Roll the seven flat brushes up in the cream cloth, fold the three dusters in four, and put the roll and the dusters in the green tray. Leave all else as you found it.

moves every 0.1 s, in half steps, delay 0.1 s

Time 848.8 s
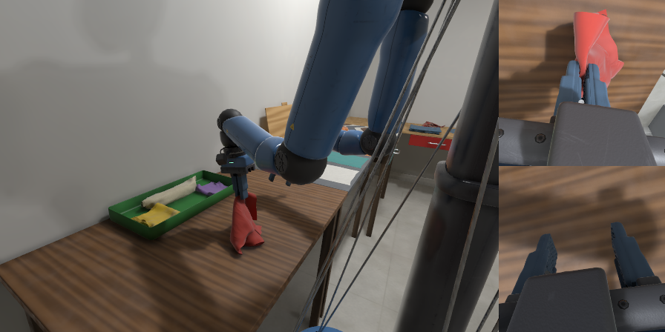C518 R529588472469582451416500554060e595536436 L494586432519597488582477447008e522531371

L476530521496500495500
L477530520498500497500
L479530516498500497500
L481532514498500497500
L481532514
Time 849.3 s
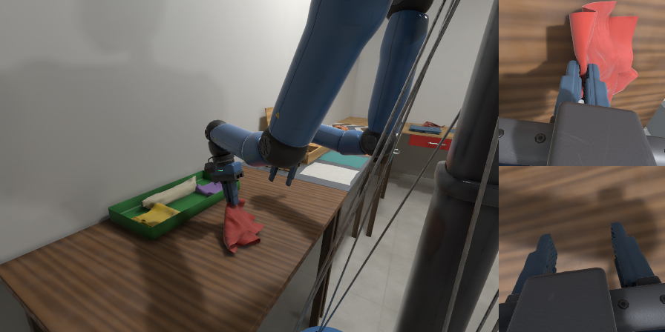C518 R529588472469582451416500554060e595536436 L489594437524596484580472448008e516528379

L482530513500500497500
L482532513499500496500
L484532512498498497500
L486528508498500497500
L489522506498500497500
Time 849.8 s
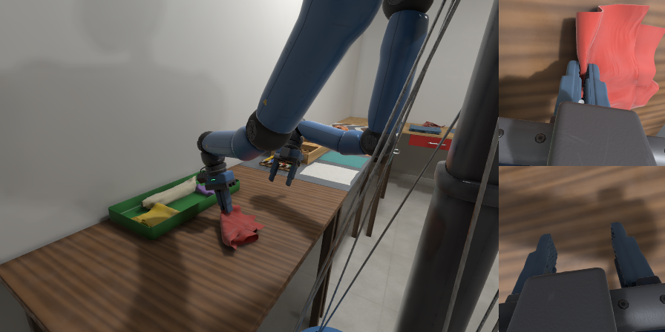C518 R529588472469582451416500554060e595536436 L483604441528594482579467449008e507519390

hold
hold
hold
L500500500
hold
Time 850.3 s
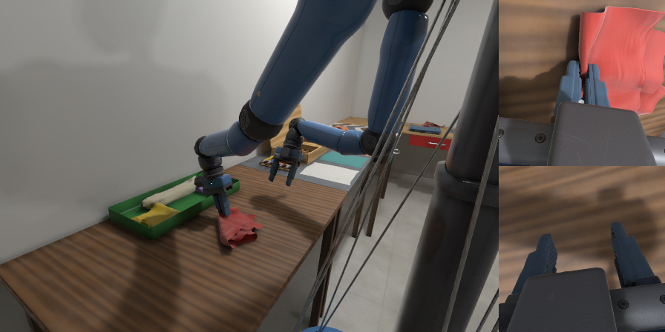C518 R529588472469582451416500554060e595536436 L482606442529594482579466449008e506517392

R500500500502502499500 L498498501500500500510
R500500500502504499500 L497498502501500502509
R502500499500506497497 L495496504501500502518
R503498500501506494500 L494496502501500502500
R503498500502508493500 L494494502502500503500
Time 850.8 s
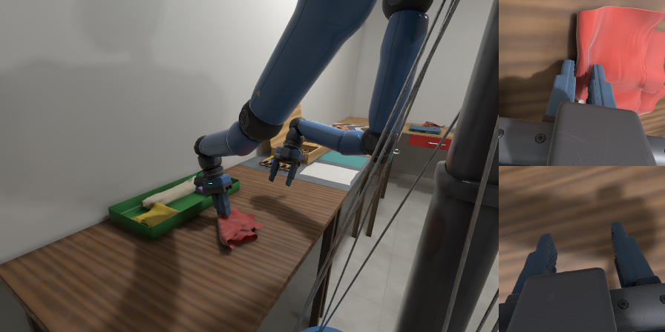C518 R529588472469583453418501557060e595536436 L482606442528594482579467449017e505517392

R501500502504508495500 L495496504502500503500
R503500500502508496497 L495494504502498506500
R503500500501508494500 L494490505503496508500
R504500499502510493500 L495484504504494509500
R504500499502510493500 L492476503506494511500
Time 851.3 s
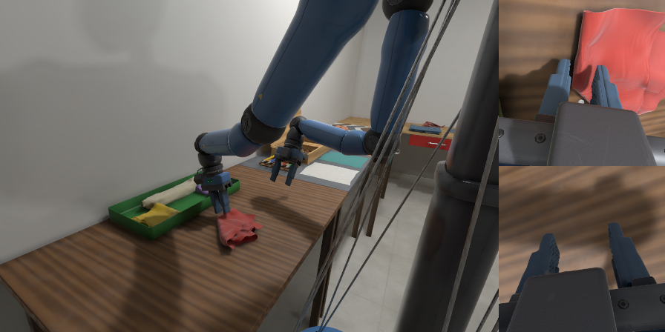C518 R530588473470585457423505563054e596536434 L480604443523596486582473450026e508520388

R504500499502510493500 L492474503504492512500
R504500499502510493500 L494476505504492512500
R506500501502512493496 L495480504504488509500
R506498501502512493500 L501484502503480508500
R506498501502512493495 L507484502500474507500
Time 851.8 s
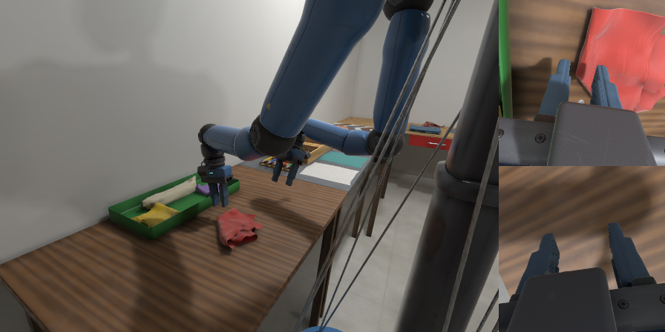C518 R531588473472588462430508571053e598536432 L478597444514599492589484457026e513525383

R506500498502512493500 L513486500499472506500
R506500498502512493500 L516488501499470506503
R507500500502512493500 L517488500500470507500
R506500501501512492497 L520488500500470507500
R506498501503512490500 L522490499500470507500
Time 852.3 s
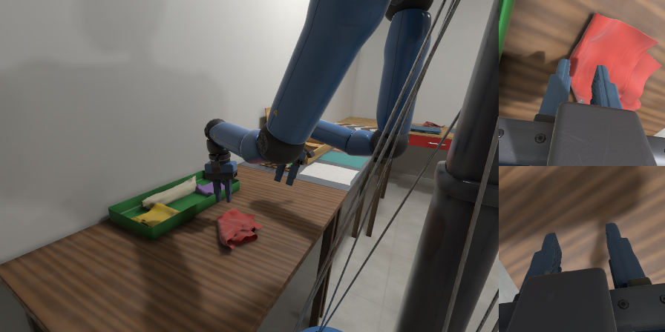C518 R533588473473591467438510578049e600536430 L481594445510599495598489481026e516527379

R507498500504512492500 L520492500500468507500
R506500498502512493500 L523494500502468506500
R506500498502510493497 L523494500502470506500
R506498501502510493500 L520496500499470506500
R506498501501512492500 L517498500499470506500
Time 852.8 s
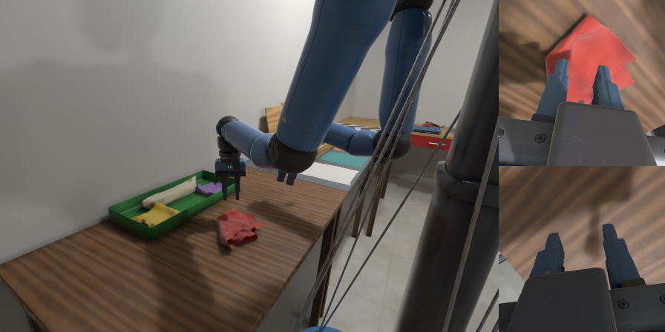C518 R535588472477593472448513585043e601536429 L487592445504600498599496510029e521530375

R506500501501512492500 L517500500500470503500
R507500500502512493500 L519502498501468502503
R507500500502510493500 L522504499501468502500
R504500499502510493496 L522504499500468500500
R504498499502510493500 L522506499500466500500
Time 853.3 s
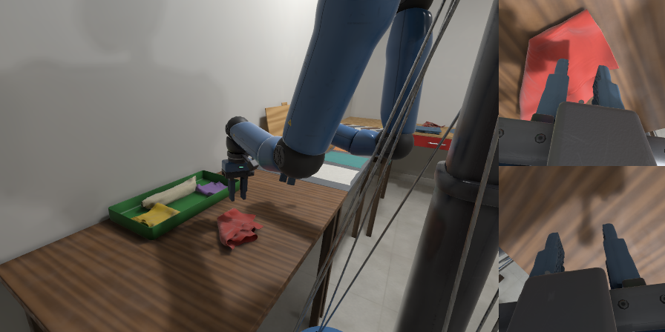C518 R536588473481595476460515590043e602536428 L493592444502600499591499542029e525532372

R506500501502510493495 L522506499501466502500
R504500499502510493500 L520506500500468503500
R504500499502510493500 L518506501501470502500
R504500499502508493500 L519508498500470500500
R504498499501508494497 L516506498500472500500
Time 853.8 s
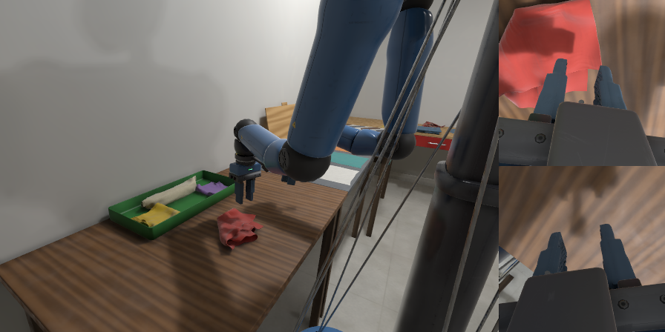C518 R538588473486597480470515594038e603535428 L499594444501600500573500568032e527532370

R503498500502508496500 L513504498501474502500
R503500500502508496500 L510504500501476502503
R502500499502506496500 L507502500500478500500
R500500500500504497500 L503500500500484500500
hold
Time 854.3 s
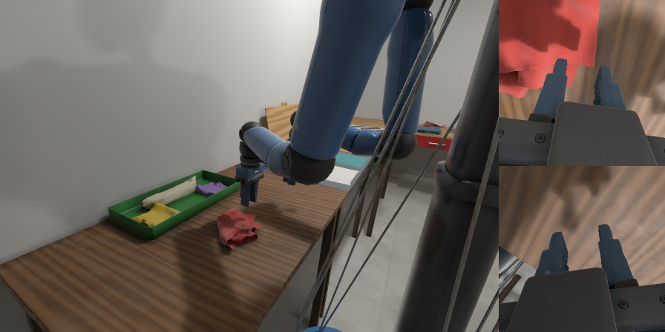C518 R538588472488598483477514596035e603535428 L502595444500600500555500583032e528533369

L500500500
hold
hold
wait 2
L500506500498498501500
L501512502498496501500
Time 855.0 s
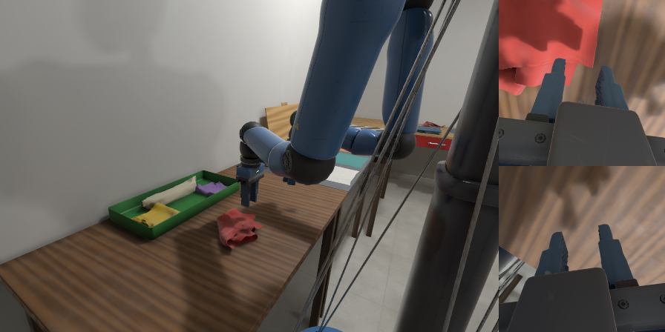C518 R538588473488598482477515596035e603535428 L502596444500600499554501584035e528533369

L502520503498496501500
L502528503498494501497
L504534502498494501500
L504536502498494501500
L504536502500494500500
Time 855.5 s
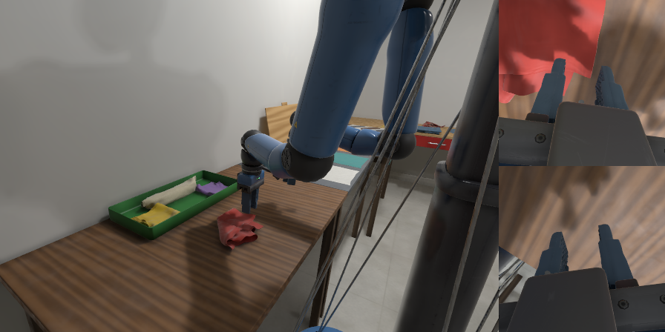C518 R538588473488598482477515596035e603535428 L502604445499600498549503587032e528532371

L502532503500494500500
L502522503498494501500
L501514502498496501500
hold
L502502499500498500500
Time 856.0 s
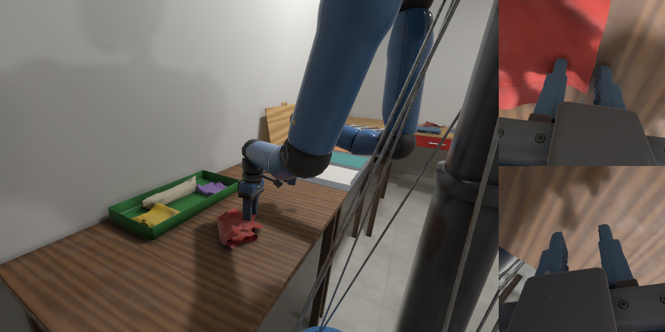C518 R538588473488598482477515596035e603535428 L503610445498600497545504589032e527531373

hold
hold
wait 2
L500504500
L499506498
hold
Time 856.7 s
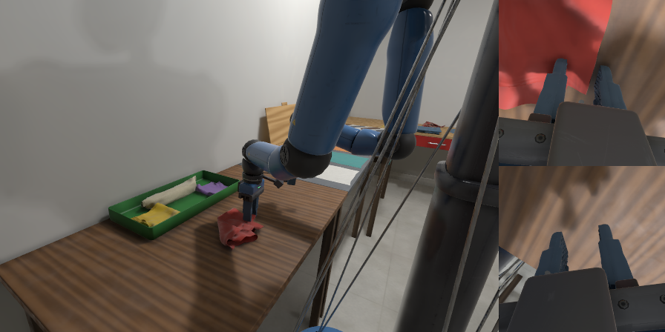C518 R538588473488598482477515596035e603535428 L503610445498600497545504589032e527531374

hold
hold
L500504500500500500494
L499504498
L498502497500500500487
L496502495
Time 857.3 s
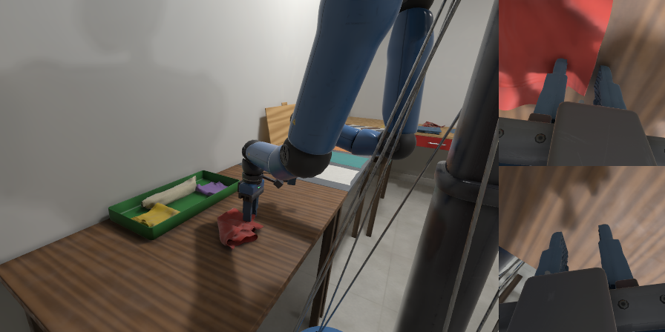C518 R538588472488598482477515596035e603535428 L503610445498600496545504589032e527531374

L498504494500500500481
hold
L500504497502500499494
L499504496
L498506494
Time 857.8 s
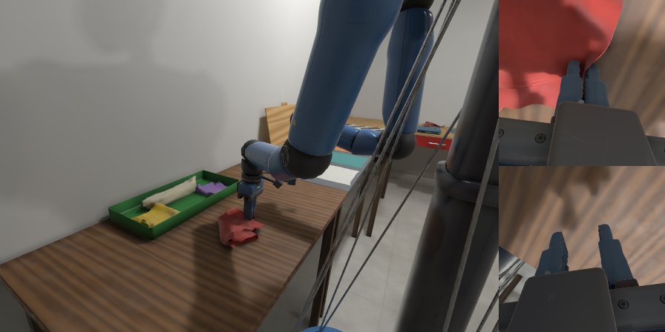C518 R538588472488598483477515596035e603535428 L502610445498600497544503590007e527532373

L498506494
L498506494
hold
hold
hold
L500502497500500500497
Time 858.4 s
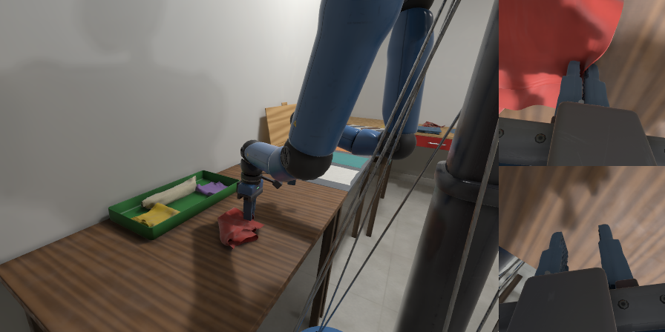C518 R538588472488598482477515596035e603535428 L502610444498600498545503589007e528532372

L499504496497502500500
L499504496
L499502496
L499496498500502500500
L498490497500504500500
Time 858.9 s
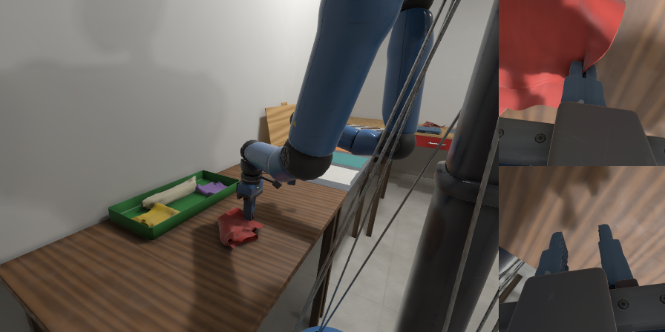C518 R538588473488598482477515596035e603536428 L502610443498600496546504589002e528532372

L496484495502504499500
L495478494502506499500
L494476492502506499500
L494476492502506499500
L494476492502506499500
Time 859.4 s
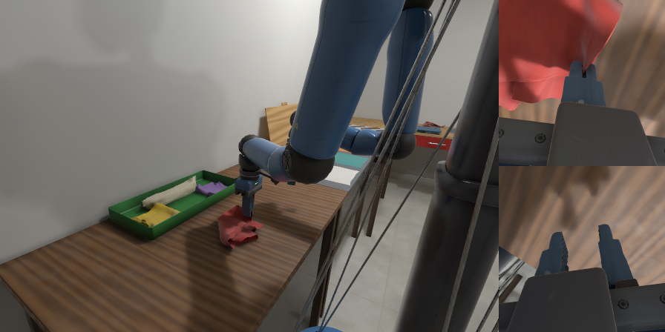C518 R538588472488598482477515596035e603535428 L501605442499600498550502587002e528533369

L494478492502506499500
L495484494502506499500
L498490497
L499496498500502500500
hold
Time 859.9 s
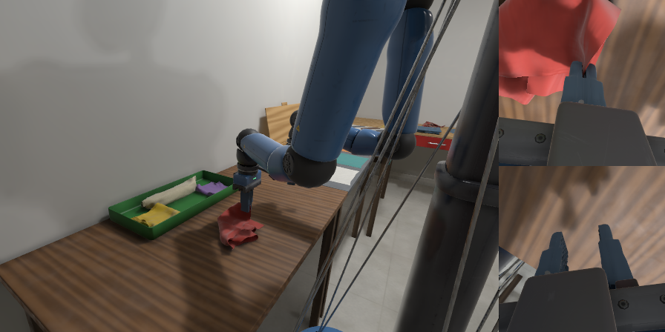C518 R538588472488598482477515596035e603535428 L500600440500600499554501584002e528533367

L500500500
hold
L500498500500502500500
R499500498502504499500 L499496498500508500500
R498500494500508497500 L495492496502516499500
R496500491500512497500 L491486492503522498500
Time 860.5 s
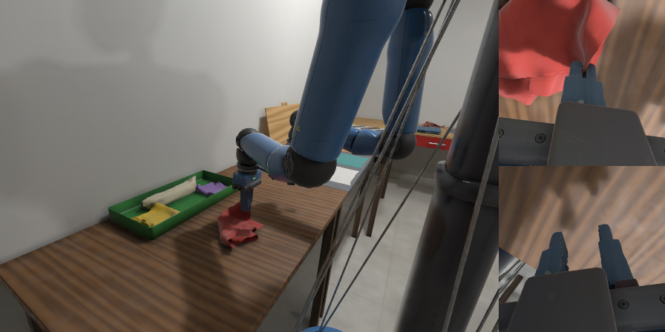C518 R538588472489598483480514597035e603535428 L499600440500600499558501582002e528533366

R493502488500514497497 L488482491504526499500
R491502484502514496500 L486478488503528500500
R490502483502514496500 L482476483502528499500
R487502482500514497500 L480476483503530498500
R487504480499516496500 L480478483504530499500
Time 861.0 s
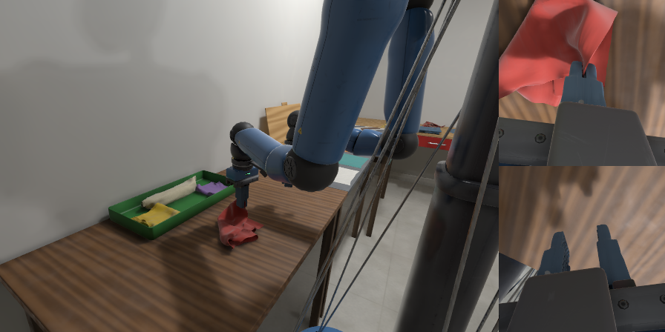C518 R535589468490598486494514599032e605535428 L495593436502600503578497562002e528534363

R487504480501516494500 L481482484503530500500
R487504480502514496500 L480488483503530500500
R486504478500516497500 L478492484504532499500
R485504476500516497500 L476494481506532501500
R481506474500518497500 L472494479507534502500
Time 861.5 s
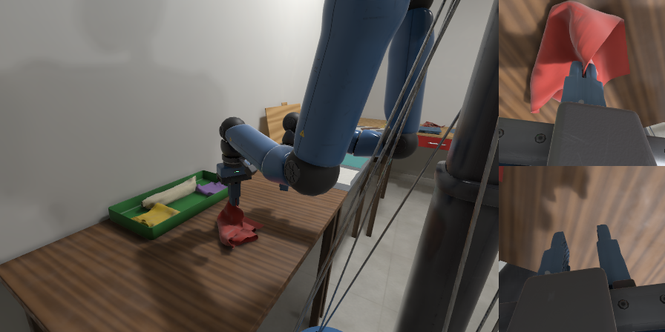C518 R531590462492599488510513599032e606535430 L488590432503600506593495536002e528535359

R478506471500518497500 L469496478507536502500
R476508468502518496500 L469496478507536502500
R474508465503520498500 L468496477507536502500
R473508463502520499500 L469496476507534502500
R474510465500518497500 L472498479507534502500
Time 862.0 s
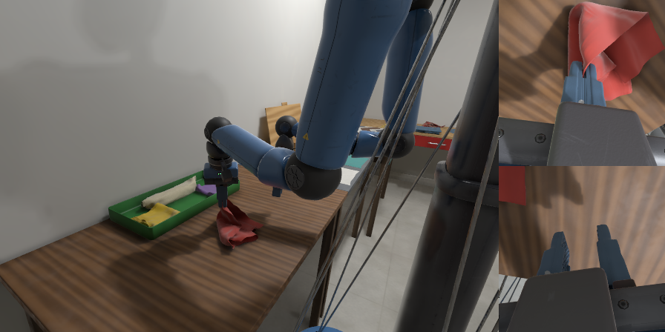C518 R525592453493599491528510595032e604536433 L480589425504599512600495503002e528535356

R474510465500518497500 L474498482507532502500
R473510463500520497500 L478498484505530504500
R474510465500520497500 L484498489505526504500
R474508469500518497500 L491498494504522502500
R476506471500516497500 L495498496503512500500
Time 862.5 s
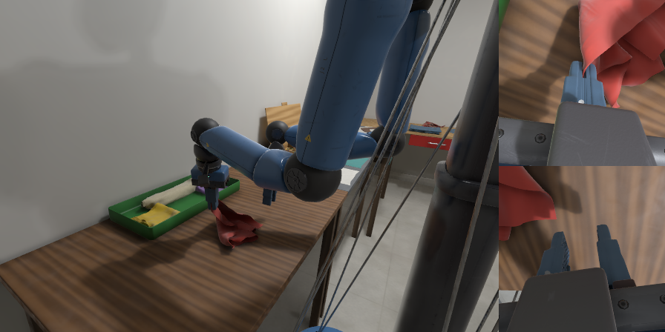C518 R518595444495600493544508589032e600536435 L475589422506599516597498478002e527535355

R480508473500516497500
R483506478502514499500 L500500500500500500500
R487504482502514499500
R490502487500514497500
R494502492500510497500
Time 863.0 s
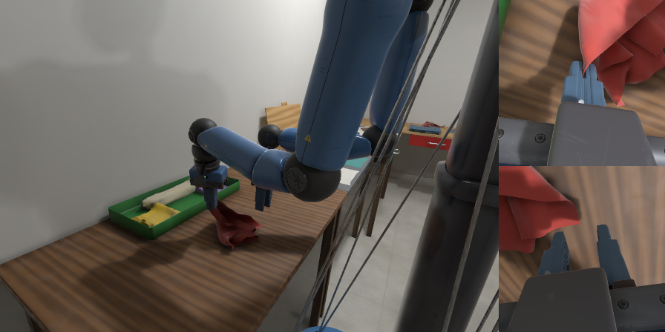C518 R513597438497600495558506581032e594536436 L474589422506598516597498474002e527535355

R498500497500506500500
R499500498500502500500
R500500500
hold
hold
R500504500
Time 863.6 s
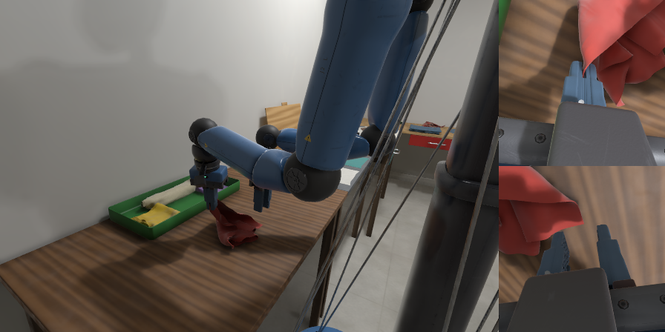C518 R512597437497600496560505580032e594536436 L474589422506598516597498474002e527535355

R499512498500498500500
R495520496500496500500
R494524495502496499500
R492530496502496499500
R492532496500496500500
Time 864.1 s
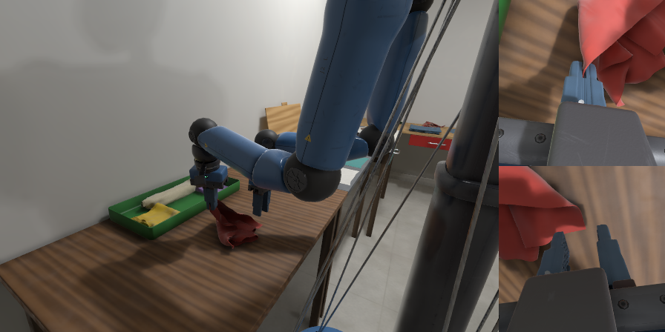C518 R511601437498600496558504581032e592536436 L474588422506598516597498474002e527535355

R494530495500496500500
R494528495502496499500
R495522496503496500500
R496512498501496502500
R499506498
